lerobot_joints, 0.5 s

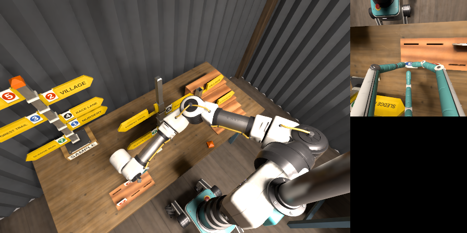R joints 80 -18 -114 78 84 -78 39, 422 242 73, 0 -16 -99, 49 86 -14, 21, tips 0 -17 199, 15 8 200, -15 8 199. Torso joints 353. Base. Camera 102 274 1104, 41 -34 -84, -60 -80 3
{"j1.pos": 80.4, "j2.pos": -18.3, "j3.pos": -113.5, "j4.pos": 77.7, "j5.pos": 84.2, "j6.pos": -77.6, "j7.pos": 38.7, "grip.pos": 12, "thumb_x.pos": 0.0, "thumb_y.pos": -17.1, "thumb_z.pos": 199.1, "index_x.pos": 14.7, "index_y.pos": 8.5, "index_z.pos": 199.5, "middle_x.pos": -14.9, "middle_y.pos": 8.4, "middle_z.pos": 199.4, "t1.pos": 353.1, "forward.pos": 0.0, "left.pos": 0.0, "turn_left.pos": 0.0}

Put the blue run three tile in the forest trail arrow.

{"j1.pos": 76.9, "j2.pos": -18.5, "j3.pos": -113.7, "j4.pos": 75.4, "j5.pos": 81.0, "j6.pos": -77.6, "j7.pos": 37.9, "grip.pos": 2, "thumb_x.pos": 0.0, "thumb_y.pos": -10.0, "thumb_z.pos": 199.1, "index_x.pos": 5.6, "index_y.pos": 3.6, "index_z.pos": 199.6, "middle_x.pos": -7.1, "middle_y.pos": 4.4, "middle_z.pos": 199.4, "t1.pos": 353.8, "forward.pos": 0.0, "left.pos": -0.1, "turn_left.pos": 0.0}
